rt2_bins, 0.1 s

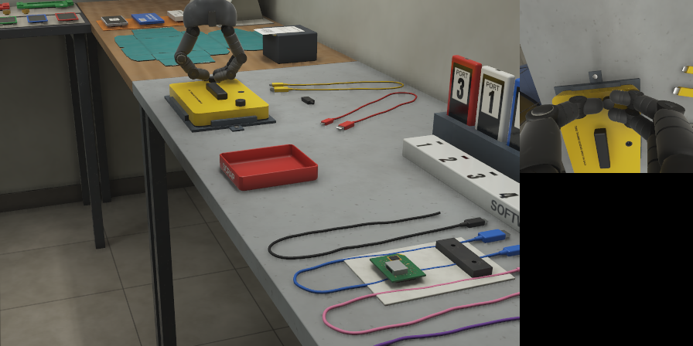R 667 -443 889, -1 0 -100, 58 -81 -1, 7, tips 0 -16 158, 15 14 160, -15 14 160. Base. Camera -637 -1195 1278, 83 41 -37, 44 -90 -1

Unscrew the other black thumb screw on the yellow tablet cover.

0 128 128 128 128 128 99 234 128 127 128 128 130 128 128 130 128 128 128 128
